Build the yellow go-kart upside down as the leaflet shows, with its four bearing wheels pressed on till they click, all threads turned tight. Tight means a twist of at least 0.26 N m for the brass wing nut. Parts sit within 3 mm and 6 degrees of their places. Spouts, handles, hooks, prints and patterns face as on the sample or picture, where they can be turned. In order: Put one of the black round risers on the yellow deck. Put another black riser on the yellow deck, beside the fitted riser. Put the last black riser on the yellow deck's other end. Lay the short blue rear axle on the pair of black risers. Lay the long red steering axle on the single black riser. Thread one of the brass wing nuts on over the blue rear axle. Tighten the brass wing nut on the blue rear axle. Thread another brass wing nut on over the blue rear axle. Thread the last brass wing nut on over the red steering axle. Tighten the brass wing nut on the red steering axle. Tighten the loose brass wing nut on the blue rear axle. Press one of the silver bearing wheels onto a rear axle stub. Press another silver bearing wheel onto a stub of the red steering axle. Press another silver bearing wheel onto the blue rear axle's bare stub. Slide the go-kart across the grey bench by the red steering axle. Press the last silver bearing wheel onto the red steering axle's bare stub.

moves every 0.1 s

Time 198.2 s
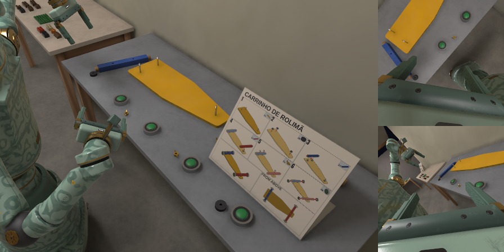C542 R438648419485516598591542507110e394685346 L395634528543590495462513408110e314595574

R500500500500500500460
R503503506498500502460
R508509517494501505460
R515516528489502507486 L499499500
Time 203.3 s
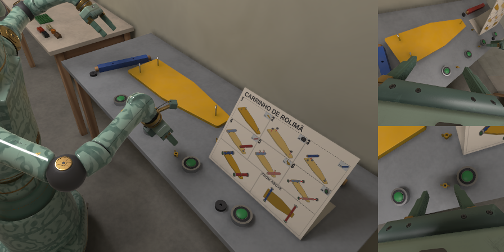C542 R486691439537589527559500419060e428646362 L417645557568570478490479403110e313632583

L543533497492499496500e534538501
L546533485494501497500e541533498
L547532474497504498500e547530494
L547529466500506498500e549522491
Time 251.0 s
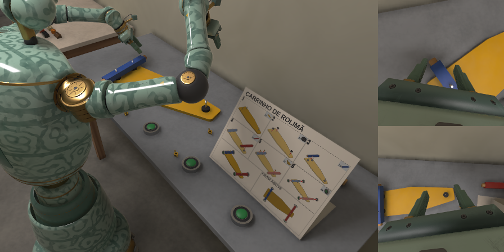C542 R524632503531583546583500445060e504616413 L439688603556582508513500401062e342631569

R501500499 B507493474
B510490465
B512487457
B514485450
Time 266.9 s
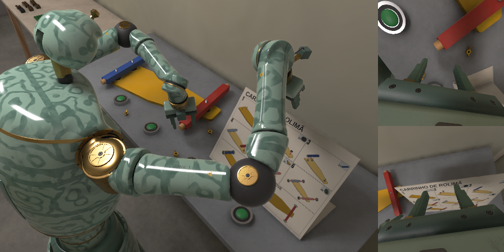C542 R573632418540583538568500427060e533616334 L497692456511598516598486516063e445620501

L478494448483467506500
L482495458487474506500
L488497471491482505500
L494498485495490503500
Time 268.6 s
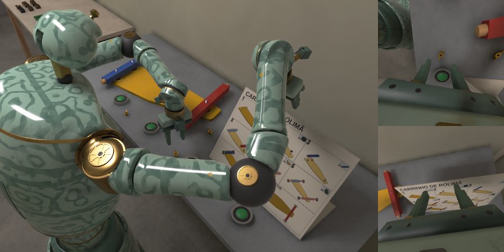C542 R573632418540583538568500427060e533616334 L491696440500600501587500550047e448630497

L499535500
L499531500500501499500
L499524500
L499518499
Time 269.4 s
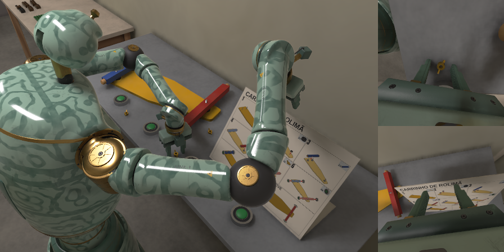C542 R573632418540583538568500427060e533616334 L491713440501600500587499548047e448641496

hold
L500500500500500500460
L500499500500500500460
L499499499500500500469
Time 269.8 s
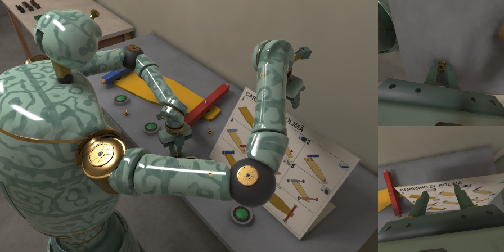C542 R573632418540583538568500427060e533616334 L491713440501600500587499548016e448641496

hold
hold
hold
R493499511499501501503 L500488500
R486499524498502502500 L500476501
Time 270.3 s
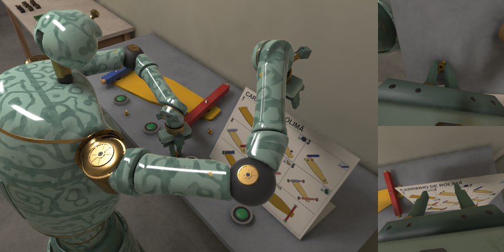C542 R572632419540584537568500426063e533615336 L491711440501600500587499548016e448640497

R479499536497502503500 L499470505500499500500
R476500542497502503500 L498470510500496500500
R475500543497502503500 L497474524500490500500
R476500540497503504500 L495481539500484501500
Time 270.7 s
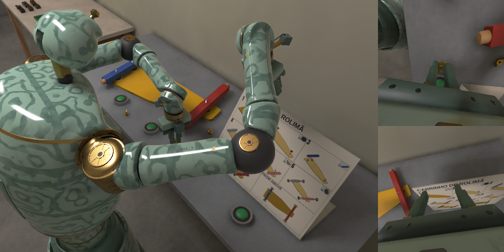C542 R563632436537587532565500424063e534610352 L490699446501600501584499555016e445632501

R481500532497502503500 L494489549500480501500
R487499522498501502500 L493495552500478500500
R493499510 L493497551500478500500
L494497551500479500500
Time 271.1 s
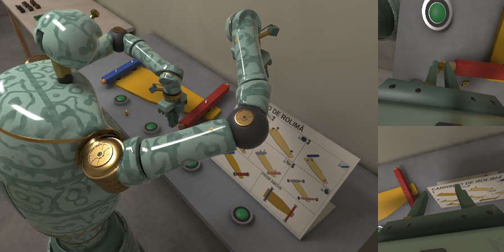C542 R557632447535589528563500423063e533607363 L488696467501600500563500578016e432631514

L494496551501479500500
L494497551501478500500
L494497551500478500500
L494497552500479500500
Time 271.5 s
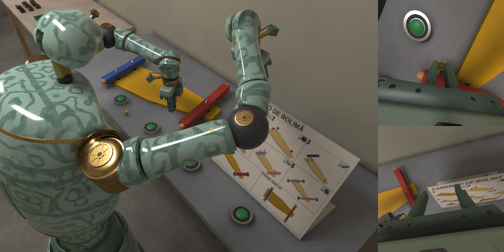C542 R557632447535589528563500423063e533607363 L485695487501600500538500592016e420631522

L494496552501479500500e478495510
L494496551501479500500
L494497551500478500500
L493497551500478500500
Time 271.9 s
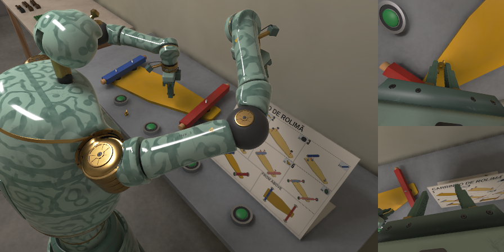C542 R557632446535589528563500423063e533607363 L482693512501600500503500600016e411630525

L493497551501479500500
L494496551501479500500
L495496549501479500500
L495497545501481500500
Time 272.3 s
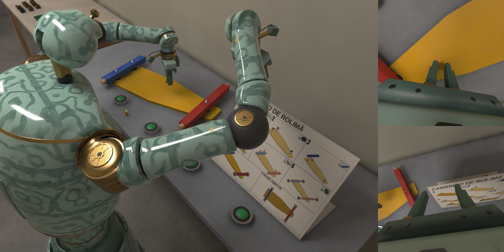C542 R557632447535589528563500423063e533607363 L480692535501600500471500596016e407630527

L495498535501485500500
L497498524500490500500
L499499512500495500500
hold
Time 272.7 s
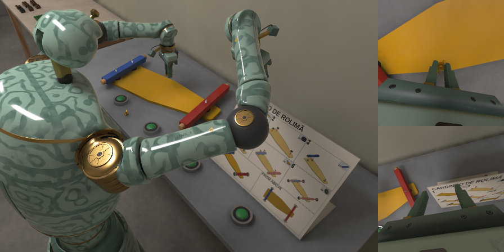C542 R557632447535589528563500423063e533607363 L478691546501600499456501590016e408630526

hold
L499499500
L499499500
B502504505
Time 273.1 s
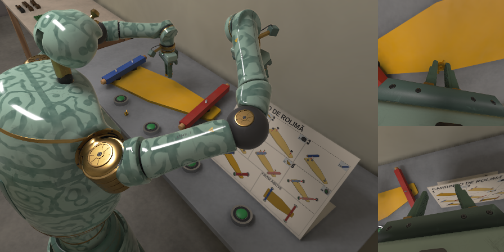C542 R557632447535589528563500423063e533607363 L478691546501600500456500590016e408630526

B506510513
L499500501500500500500 B510518522
B513524530
B515529536
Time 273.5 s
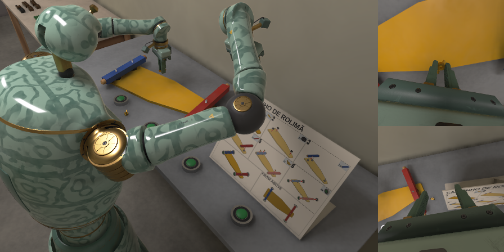C542 R552632463533589531568500427063e533607379 L467691558500600500450500587016e399630534

B517531539
R499499500 B517532540
L500500500 B516531539
B515529536
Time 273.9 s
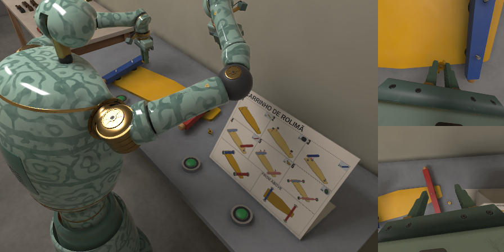C542 R539632496529589534576500435063e531607409 L444692580500600500440500580016e379630547

B513524531
B510518523
B506511514
hold
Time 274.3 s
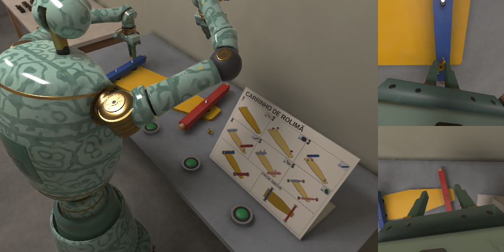C542 R529632515527589536581500441063e527607428 L428692591501600500435501576016e366630554

hold
hold
hold
hold
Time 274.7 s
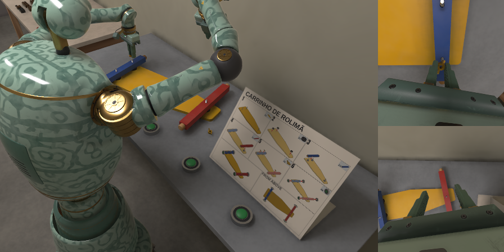C542 R529632514527589536581500441063e527607428 L428691591500600500435500576016e366630554

hold
hold
R500513499
R499528500
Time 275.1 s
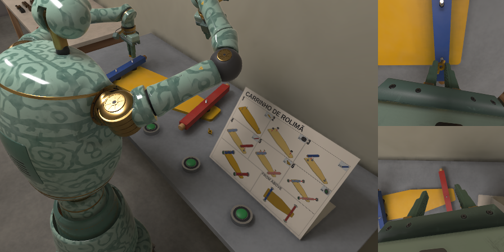C542 R529634514527589536581500441063e528608428 L428691591500600500435500576016e366630554

R500542500
R500549499
R499553499
R499554499
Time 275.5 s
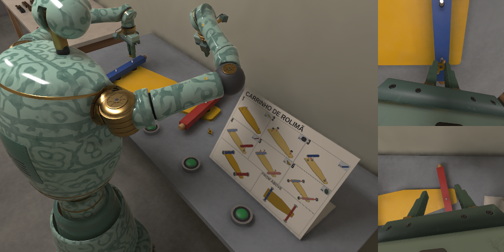C542 R529654514527589536581500441063e531620426 L428691591500600500435500576016e366630554

R499554500
R499553500
R499551499
R499548499
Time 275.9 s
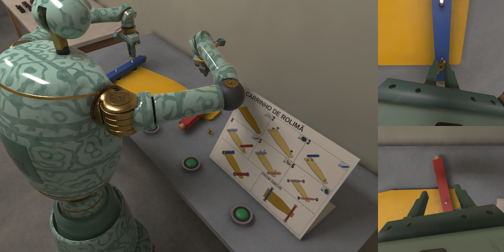C542 R529678514527589536581500441063e532633425 L428691591500600500435500576016e366630554

R500538499
R500526500
R499512500
R499503500
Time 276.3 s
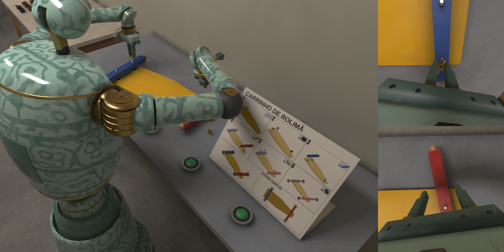C542 R529690514527589536581499441063e532639425 L428691591500600500435500576016e366630554

hold
hold
L499501499
L499503499
L498504499
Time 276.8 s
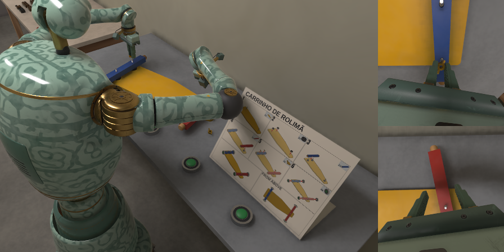C542 R529690514527589536581499441063e532639425 L428692591500600500435500576016e365631554

L498504498
L498504498
L498505499
L498505499
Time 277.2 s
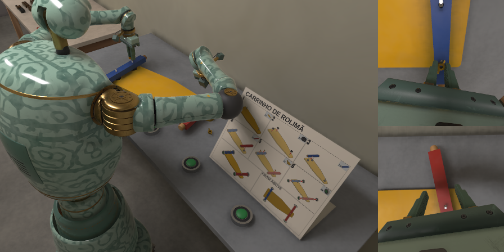C542 R529690514527589536581499441063e532639425 L427694590500600500435500576016e365632555

L499505499
L500505500
L500506500
L500505499
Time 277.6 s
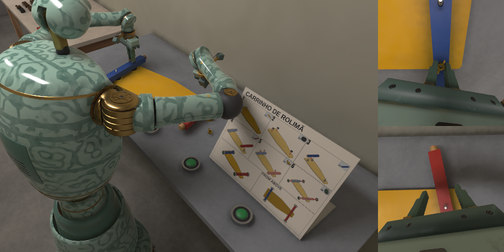C542 R529690514527589536581499441063e532639425 L427697591500600500435500576016e365633554

L500503499
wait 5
L500498499
hold
hold
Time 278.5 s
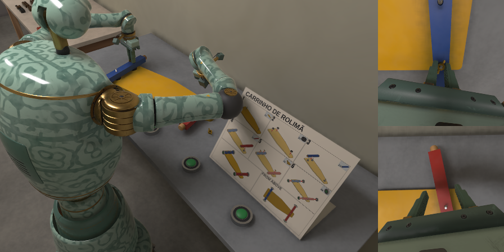C542 R529690514527589536581499441063e532639425 L427698590500600500435500576016e365634554

R500512499
R500525499500499500500
R499529499
R499525499
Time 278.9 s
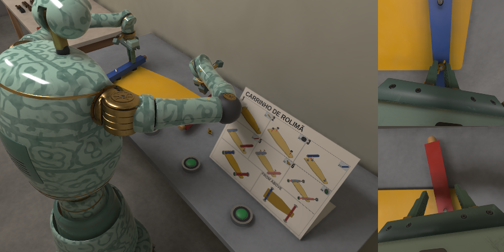C542 R529700514527589536581499442063e531644425 L427698590500600500435500576016e365634554

R500520499
R500515499
R500508499
hold
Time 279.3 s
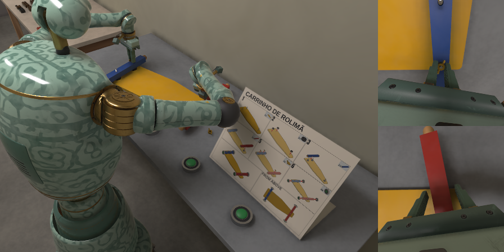C542 R529706514527589536581499442063e531647425 L427698590500600500435500576016e365634554

L500500499
hold
R500499499500500500460
R500499499500500500460
R499499499500500500460
R499499500500500500463
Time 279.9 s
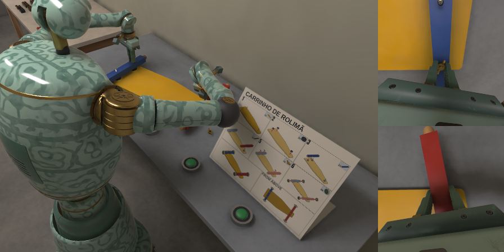C542 R529706514527589536581499442037e531647424 L427698590500600500435500576016e365634554

hold
hold
R500499499
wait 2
L500499499500523500500
L500499498500546500500
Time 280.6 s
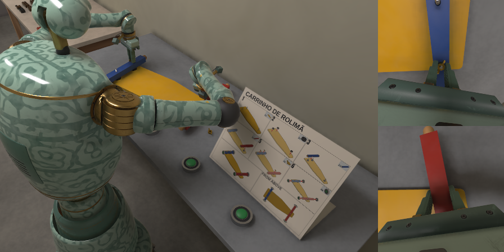C542 R529706514527589536581499442037e531647425 L427698590500600500445500584016e365633554

L501499498500555500500
L501498499500556499500
L501498499500556499500
L500498499500555500500
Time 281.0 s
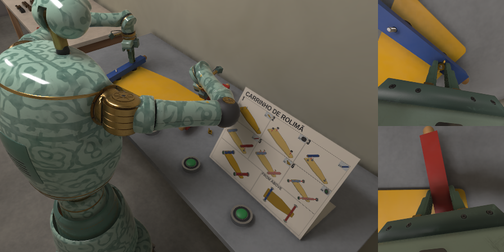C542 R529706514527589536581499442037e531647424 L427698590500600500524500597016e365632554

L500498499500555500500
L500498499500556500500
L500498499500556500500
L500498499500556500500
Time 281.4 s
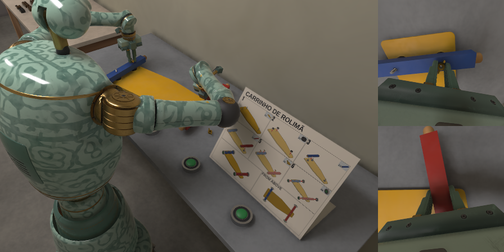C542 R529706514527589536581499442037e531647424 L427698590500600500588500548016e366630554

L500498499500556500500
L500498499500556500500
L500498499499555500500
L500498499499555500500
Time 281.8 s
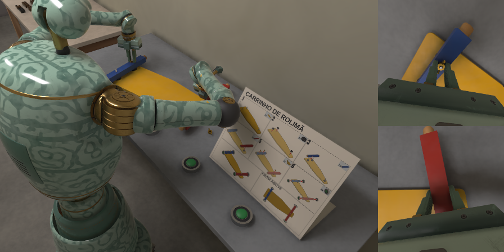C542 R529706514527589536581499442037e531647424 L427698590500600500595500468016e366628554

L500498499500556499500
L500498499500556499500
L500498499500555499500
L500498499500555500500
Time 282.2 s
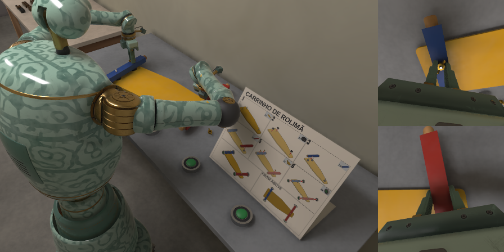C542 R529706514527589536581499442037e531647424 L428698590500600501540500408016e366627554

L500498499500556500500
L500498499499556500500
L500498499499555500500
L500498499499555499500
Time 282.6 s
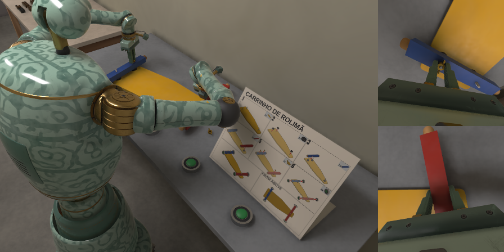C542 R529706514527589536581499442037e531647424 L428698590500600501459500409016e367626554

L500498499500556500500
L500498499500556500500
L500498499500555500500
L500498499500555500500
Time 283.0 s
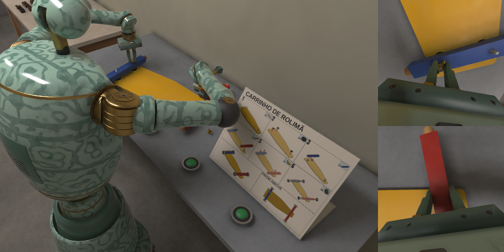C542 R529706514527589536581499442037e531647424 L428698590500600501405500468016e367625554

L500498499499556500500
L500498499499553500500
L500498499500538500500
L500498499500521499500
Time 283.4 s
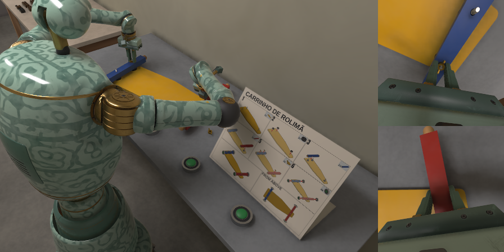C542 R529706514527589536581499442037e531647424 L428698590500600500408500539016e367624554

L500498499500509499500
hold
L500498499500500500500
hold
L500498499500500500532
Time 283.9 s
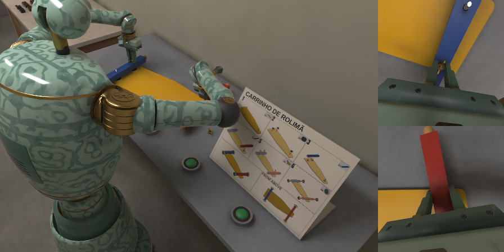C542 R529706514527589536581499442037e531647424 L428698590500600500412500547016e367624554

hold
L500497499500498500500
L499499499500489500500
L499499500500477500500
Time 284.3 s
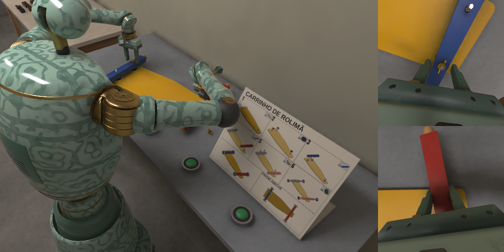C542 R529706514527589536581499442037e531647424 L428698590500600500409500541048e367624554

L499499500500462500500
L499498500500451500500e500498500
L499497499500446500500
L500497499500445500500
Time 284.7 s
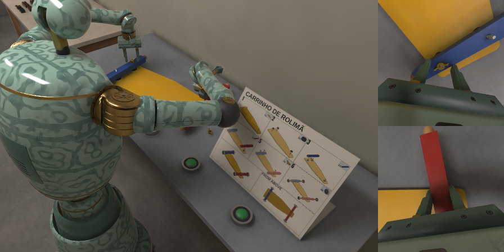C542 R529706514527589536581499442037e531647424 L428697590500600500403500476048e367624554

L500498500500445500500
L499499500500445500500
L499499499500445500500
L499500499500445500500
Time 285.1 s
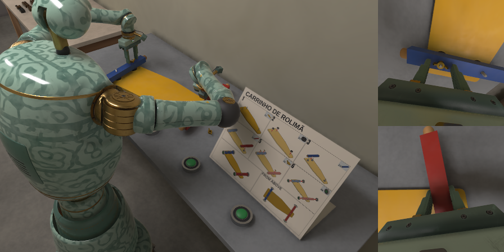C542 R529706514527589536581499442037e531647424 L428697590500600500452500412048e367625554

L500500500500446500500
L500499500500445501500
L500499500500445501500
L500499499501445500500
